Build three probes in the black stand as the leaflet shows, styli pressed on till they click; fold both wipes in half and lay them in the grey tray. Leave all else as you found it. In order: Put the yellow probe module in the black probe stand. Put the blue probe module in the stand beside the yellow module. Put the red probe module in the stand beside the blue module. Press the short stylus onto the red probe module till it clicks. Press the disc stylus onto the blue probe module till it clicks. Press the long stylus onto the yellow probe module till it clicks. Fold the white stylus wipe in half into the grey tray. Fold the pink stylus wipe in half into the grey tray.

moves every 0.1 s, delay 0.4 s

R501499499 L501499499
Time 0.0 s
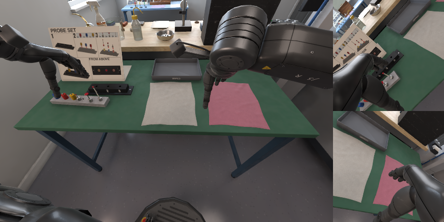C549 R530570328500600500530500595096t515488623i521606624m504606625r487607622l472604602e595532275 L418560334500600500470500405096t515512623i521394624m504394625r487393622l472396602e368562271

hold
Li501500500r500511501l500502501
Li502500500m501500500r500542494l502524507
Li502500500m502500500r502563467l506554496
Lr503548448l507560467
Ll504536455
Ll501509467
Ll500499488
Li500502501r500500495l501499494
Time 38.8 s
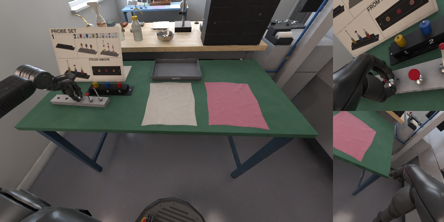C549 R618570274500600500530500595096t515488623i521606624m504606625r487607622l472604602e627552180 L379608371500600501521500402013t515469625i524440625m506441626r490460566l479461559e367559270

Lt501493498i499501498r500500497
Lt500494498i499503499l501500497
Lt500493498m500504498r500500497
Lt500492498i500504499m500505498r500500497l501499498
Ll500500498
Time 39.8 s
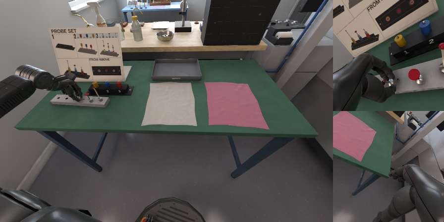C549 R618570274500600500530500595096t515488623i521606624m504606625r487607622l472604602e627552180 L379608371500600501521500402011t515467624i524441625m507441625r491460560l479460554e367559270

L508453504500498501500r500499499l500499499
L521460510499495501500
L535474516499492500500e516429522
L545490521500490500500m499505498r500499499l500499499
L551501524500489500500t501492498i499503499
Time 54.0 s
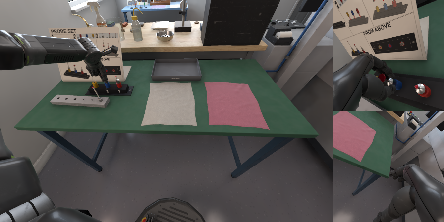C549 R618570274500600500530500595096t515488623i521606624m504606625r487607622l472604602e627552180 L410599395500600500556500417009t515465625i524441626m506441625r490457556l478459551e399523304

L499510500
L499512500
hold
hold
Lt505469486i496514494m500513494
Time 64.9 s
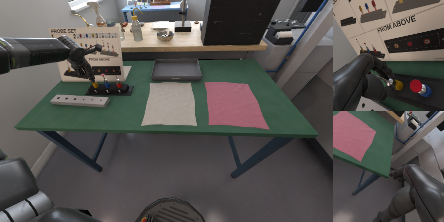C549 R618570274500600500530500595096t515488623i521606624m504606625r487607622l472604602e627552180 L393598396500600500556500417010t514466624i524441625m506440625r490457556l478458551e393525301

L500501499
hold
hold
Lt502480493i498510496m500509496l501501501
L500502499t504471488i497514494m500513494
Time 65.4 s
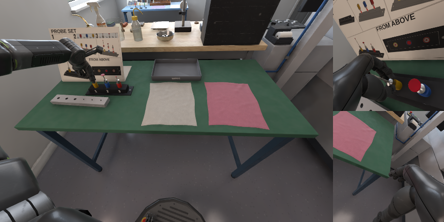C549 R618570274500600500530500595096t515488623i521606624m504606625r487607622l472604602e627552180 L393599396500600500556500417010t514466624i523442625m506440625r490457556l478458551e393526302

L500503499t504471487
L500505500i498514494
L500507500l500499500
L500508500m499514494
L500509500
L499511500
hold
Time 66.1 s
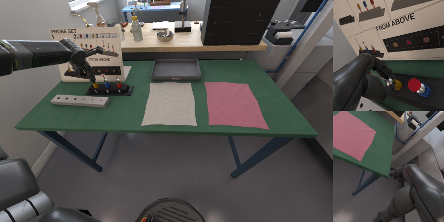C549 R618570274500600500530500595096t515488623i521606624m504606625r487607622l472604602e627552180 L393599397500600501556501417008t514465624i524442625m506440625r490457556l478458551e393526302

hold
L499506500t503479492i497510496m500511495
L499503500t501493498i499503499m500504499
L499502500t500501500i501500500m500499500
Lt500501500i501499500
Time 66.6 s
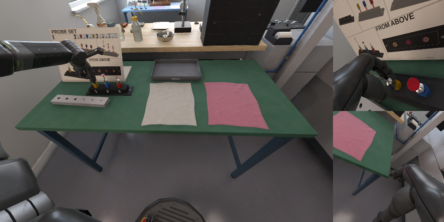C549 R618571274500600500530500595096t515488623i521606624m504606625r487607622l472604602e627552181 L393600397499600501556501417008t514464624i524443624m505440625r489457556l478458551e393527303

Lt500501500i500498500m500498500
Lt500501500i500497500m500498500
Lt500503500i500496500m500496500
Lm500497500
Lt501502500m500499500r500501501l500501501
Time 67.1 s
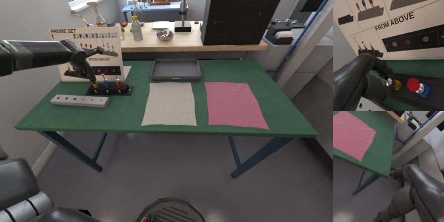C549 R618570274500600500530500595096t515488623i521606624m504606625r487607622l472604602e627552180 L393600396500600500556500417013t514467624i524441625m505438625r490457556l478458551e393526302

L500497499t501503500i500497500m501499500r500500503
L500489499t501505500i499495500m501496500r500502505l500501503
L500478499r500501503l501502506
L500464500i500497500r501503504l501501504
L500455499r501502504l500500503
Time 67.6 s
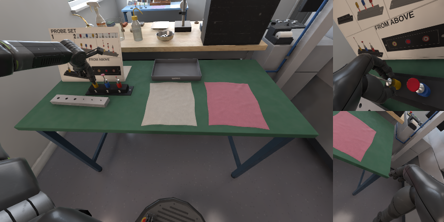C549 R618570274500600500530500595096t515488623i521606624m504606625r487607622l472604602e627552180 L393600396500600500556500417020t514471624i524437625m505435625r490458558l478459552e393526302

L500448498r500501503l500500502
L500448494
L499454483r500499502l501501502
L499461470t500504500i500496500m500497500
L497475457499500500500t500509500i500490500m500491500
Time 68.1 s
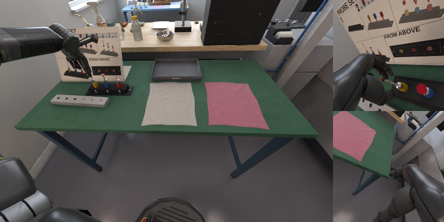C549 R618570274500600500530500595096t515488623i521606624m504606625r487607622l472604602e627552180 L393582396500600500556500417028t515475624i524432625m506431625r490461564l478460558e393521298

L496488450t500514500i500486500m500486500
L496497449t500517500i500484500m500484500
L497501453t501518500i500483500m500483500
L499506466t501515500i499487500m500486500
L500508479i499492500
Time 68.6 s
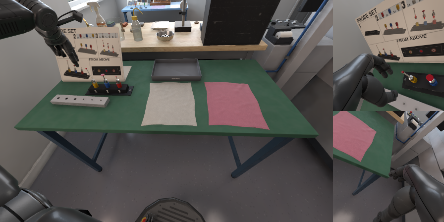C549 R618570274500600500530500595096t515488623i521606624m504606625r487607622l472604602e627552180 L392566383500600500556500417041t515481624i524425625m506425625r490460566l479461560e386516288

L501507491
hold
hold
hold
hold
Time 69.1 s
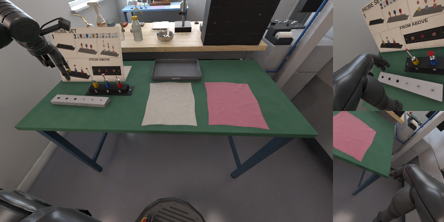C549 R618570274500600500530500595096t515488623i521606624m504606625r487607622l472604602e627552180 L391568365500600500556500417086t515504624i523403625m506403625r490460566l479461560e372526273

hold
hold
L500500501
hold
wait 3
L500500499
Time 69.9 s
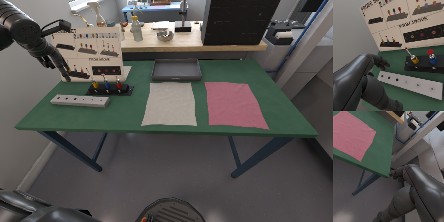C549 R618570274500600500530500595096t515488623i521606624m504606625r487607622l472604602e627552180 L391568365500600499556500417086t515504624i523403625m506403625r490460566l479461560e372526273

L500502498500500499500
L499505496
L499507495500500498500
L499509494499500497500e495509495
L501512493499500496500e495509494
L503513492499501496500e494512493
L506516491499502496500e494516494
L509517491498502495500
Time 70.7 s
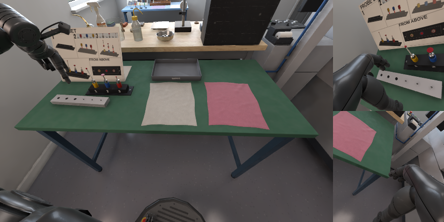C549 R618570274500600500530500595096t515488623i521606624m504606625r487607622l472604602e627552180 L391570364501600500556499417086t515504624i523403625m506403625r490460566l479461560e371529272

L514520492498503494500
L519520492498504494500e496523500
L525520493499506494500e497524501
L531519494499507493500e498525503
L537519494499508493500e500525508
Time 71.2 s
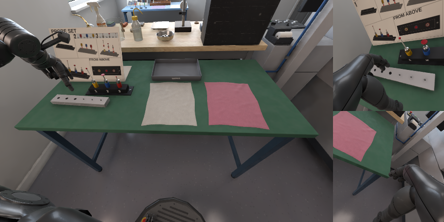C549 R618570274500600500530500595096t515488623i521606624m504606625r487607622l472604602e627552180 L393577359509600497554493416086t515504624i523403625m506403625r490460566l479461560e368536269

L543516495499510493500
L548514495499512494500e505524515
L552509495500513494500e507521518
L556505494501514495500e510517521
L559502492502515496500e512515523
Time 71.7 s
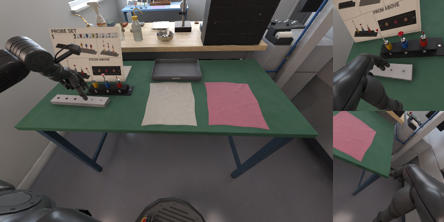C549 R618570274500600500530500595096t515488623i521606624m504606625r487607622l472604602e627552180 L407588356520598494544486411086t515504624i523403625m506403625r490460566l479461560e367548270

L559497491502516498500e512509524
L557496489503517499500e515505526
L555493487504517500500e516501526
L552490484504517501500e516497525
L547490483504516502500e518493525
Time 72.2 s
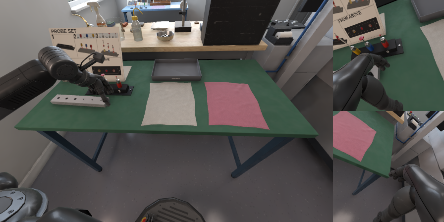C549 R618570274500600500530500595096t515488623i521606624m504606625r487607622l472604602e627552180 L434592352526596489521483404086t515504624i523403625m506403625r490460566l479461560e371558279

L544490482505516503500e517489523
L538490482505515504500e517485521
L532491482505514505500e514485518
L527492482505512505500e514484516
L523493483506511505500e515484514
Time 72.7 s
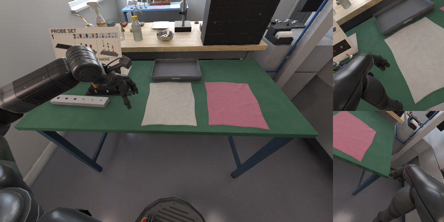C549 R618570274500600500530500595096t515488623i521606624m504606625r487607622l472604602e627552180 L461589345521597488492489401086t515504624i523403625m506403625r490460566l479461560e379558293

L518493485505510505500e513483511
L515494487505509505500e511483509
L511495489504507505500e509483507
L508497491503506504500e507487505
L505498492502505503500e506489503
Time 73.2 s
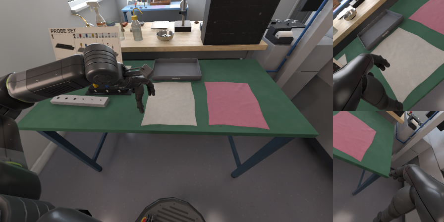C549 R618570274500600500530500595096t515488623i521606624m504606625r487607622l472604602e627552180 L478584335509599495468498405086t515504624i523403625m506403625r490460566l479461560e388549303

L503498494502503503500
L502498497502502502500
hold
hold
hold
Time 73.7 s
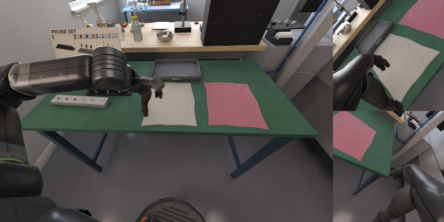C549 R618571274500600500530500595096t515488623i521606624m504606625r487607622l472604602e627552180 L482583330501600500458500409086t515504624i523403625m506403625r490460566l479461560e392542306

L499499500
hold
L498499500
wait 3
B501500501
B508498505
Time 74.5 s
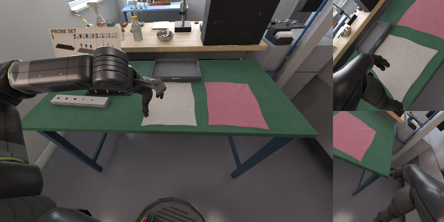C549 R618570274500600500530500595096t515488623i521606624m504606625r487607622l472604602e627552180 L483583330500600501456501410086t515504624i523403625m506403625r490460566l479461560e392542306

B520496514
B534493523
B546491531
B554490537
B559489540
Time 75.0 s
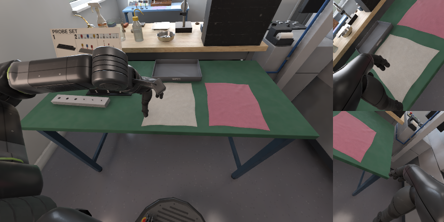C549 R618570275500600501530499595096t515488623i521606624m504606625r487607622l472604602e628552182 L483582331500600502456502410086t515504624i523403625m506403625r490460566l479461560e393542308

B560489541
B557490539
B552491536
L498499499 B543492529
B531494521
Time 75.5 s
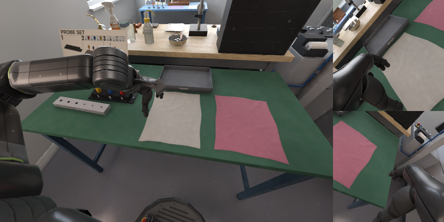C549 R618571274500600500530500595096t515488623i521606624m504606625r487607622l472604602e624552175 L482583330500600501456501410086t515504624i523403625m506403625r490460566l479461560e392542304

B518496512
hold
hold
hold
hold
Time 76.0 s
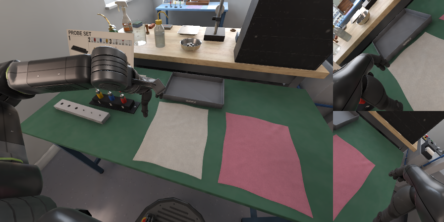C549 R617571274500600500530501595096t515488623i521606624m504606625r487607622l472604602e625551177 L482583329500600501456501410086t515504624i523403625m506403625r490460566l479461560e391542303

hold
hold
hold
hold
hold
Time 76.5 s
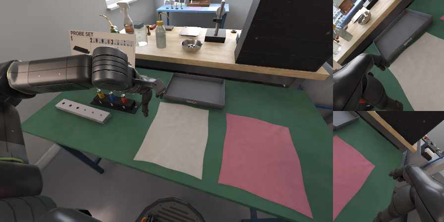C549 R618570274500600500530500595096t515488623i521606624m504606625r487607622l472604602e627552180 L483583330500600501456501410086t515504624i523403625m506403625r490460566l479461560e392542306

Li500499500
Lt500503500i499496500m500497500r500504509l500500502
Lt500506499i498494500m499494500r498491537l501501522
Lt500507499i498494499m498492500r496457553l498480544
Lr497440542l491446541
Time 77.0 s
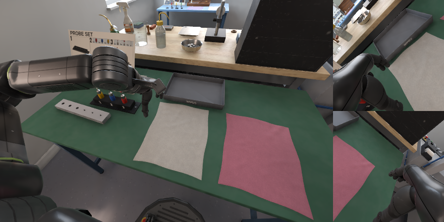C549 R618570274500600500530500595096t515488623i521606624m504606625r487607622l472604602e627552180 L483583330500600501456501410087t515504624i523402625m506403625r490460566l479461560e392542306

Lm499497500r499449515l492441519
Li500499500r501473500l496463499
Lr501487498l501485495
R498500501t500502501i500498501m500498500r500498500l500499501 Lt500498500i500506501m500503500r500499499l501498499
R490502505t500505501i500495501m500495500r500495500l500497502 L499501500t500496501m500505500
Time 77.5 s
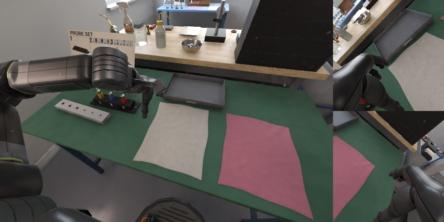C549 R618570274500600500530500595096t515488623i521606624m504606625r487607622l472604602e627552180 L483583330500600501456501410096t515512623i521395624m504394625r487406624l472414609e392542306

R478505510500499500500t500504501m500495500r500495500 L499503500t500493501i500506500m500505500r500504500
R465509516500498500500t500506501i500495500m500495500r500495500l500497501 L499506500i500503500m500505500r500504500
R456512520500497500500t500503501i500499500m500499500r500496500l500496502 L499507500t500493501i500503500m500501500
R450513523500497500500t500511502i500495501m500498500 L499508500t499499500i500501500m500502500r500500499
R449513523500497500500t500501500i500499500m500499500l500502499 L500509500m500502500r500501500
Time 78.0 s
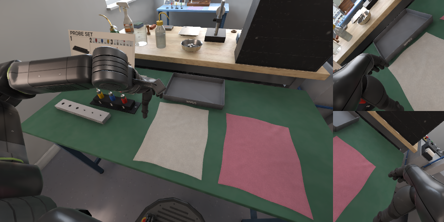C549 R614572276500600500529500596094t515492624i521601625m504602625r488602622l472602604e627551182 L482583330500600501456501410093t515508624i521401625m504399625r488398622l473404606e392542306

R448514524500497500500t500506501i500495501m500497500l501500500 L500510500t500501500i500499500
R449514523501497500500t500512501i500492501m500495500e502494556 L500511500
R448514523501497500500t500497499i500501500m500499500l500500501e498493560 L499512499
R448514523501497500500t500500499i500500499m500499500l500499501 L499512499
R449514523500497500500t500491498i500505499m500501500 L499512499
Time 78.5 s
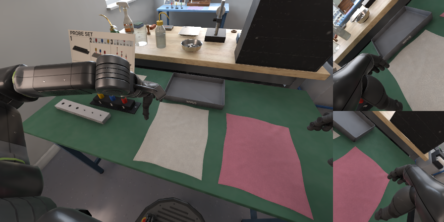C549 R593578286500600500525500597084t515499626i521596626m504599625r488598622l472600605e631549198 L483587330500600501456501410086t515504624i521404625m504402625r488401622l473404606e392544306

R449514522500497500500m500501500 L499512500
R449514523500497500500 L500511499
R449514523501497500500 L500510499
R449514523501497500500 L500508499
R449513522501497500500 L499507499
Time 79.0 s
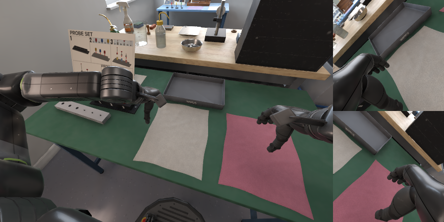C549 R565586299500600500520500598083t515498625i521596626m504597625r488598622l472598606e628547235 L483594330500600501456501410086t515504625i521403625m504402625r488402622l473404606e392547306

R450513521e463503548 L500506498
R454514519501498500500 L500505499
R467516514501498500500 L500503499
R482517507 L500502499
R494511502
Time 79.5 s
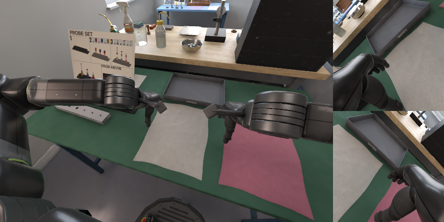C549 R539594311501600501515499599085t515497624i521597626m504597625r488598622l472598606e611549264 L483599329500600501456501410086t515504625i521403625m504402625r488402622l473404606e392550306

R499504499500499501500
hold
R501499499500500500500
hold
hold
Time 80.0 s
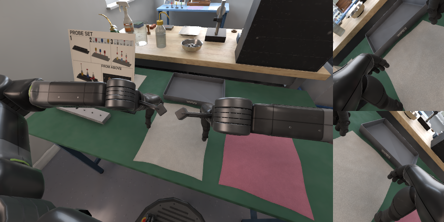C549 R529600316501600501513499599085t515497624i521597626m504597625r488598622l472598606e603552271 L483600329500600501456501410086t515504625i521403625m504402625r488402622l473404606e392550305

hold
hold
R502498498 L502499498
R502497498
hold
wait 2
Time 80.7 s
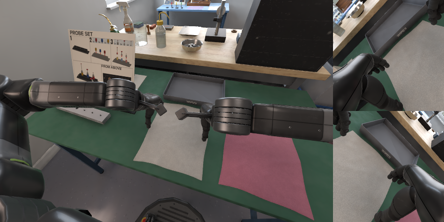C549 R530600316501600501513499599085t515497624i521597626m504597625r488598622l472598606e604553271 L483600330500600501457501410086t515504625i521403625m504402625r488402622l473404606e392550306

R501511499 L501511499
R501524499 L502522499
R501530499 L502528499e502511502
R501528499 L501526499e501509501
R501524499 L501523499
R501518499 L500518499
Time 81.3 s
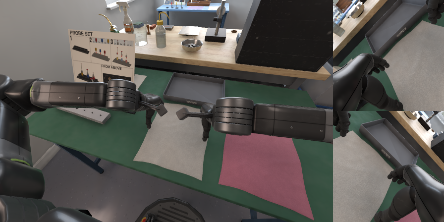C549 R530603315501600501513499599085t515497624i521597626m504597625r488598622l472598606e604555271 L483603329500600501456501410086t515504625i521403625m504402625r488402622l473403606e393553306

R501510499 L500510499
L500503499
hold
hold
R500503499
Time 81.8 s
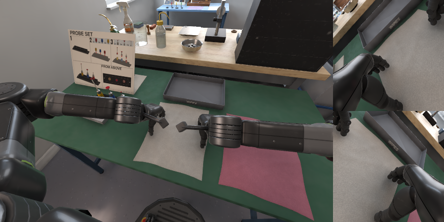C549 R530615316501600501513499599085t515497624i521597626m504597625r488598622l472598606e604561271 L484615330500600501456501410086t515504624i521403625m504403625r488402622l473403606e394557307

hold
R501504499 L500503498
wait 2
Rt500504501i500498500m500497501r500497500 Lt500497500i500504501m500503501r500502500l500503501
Rt500506501i500496500m500495501r500495500l500498501 Lt500495500i500506500m500506500r500504500l500505502
Rt500506500i500496500m500495500r500495500 Lr500504500l500505502
Ri500496500r500495500l500498501 Lt501494500i500504499r500504500l499506501
Ri500496500m500495500r500495500l500497501 Lt501493500i500505500m500506500r500504500
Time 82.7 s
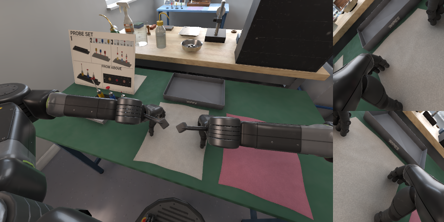C549 R530615316500600501513499599086t515496624i521597626m504597625r488598622l472598606e604561271 L484615330500600501456501410086t515504624i521403625m504403625r488402622l473404606e394557307

Rt500504501i500496500m500499501r500495500l500496502 Lt501492501i500506501m500501501r500504500l500504500
Ri500496500r500495500l500498501 Lt501497501i500507501r500505500l500504500
Ri500496500r500495500l500495502 Li500505500r500505500l500504500
Rt500503501i500496500m500499500r500495500l500492501 Lr500505500l500504500
Ri500496500r500495500l500496501 Lt501499500i500504500r500505500l500503500
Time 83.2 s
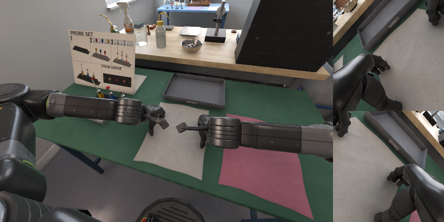C549 R530615316500600501513499599082t515496624i521591626m504596625r488590622l472594607e604561271 L484615330500600501456501410079t514502624i521412625m504404625r488409622l472415609e394557307

Rt500502500i500496500r500495500l500496500 Li500505500r500505500l500504500
Rt500501500i500495500r500495500l500496500 Li500505500r500505500
Rr500495500 Lr500505500l500504500
Rr500495500l500497500 Li500505500r500505500l500504500
Ri500495500r500495500l500496500 Lr500505500l500504500
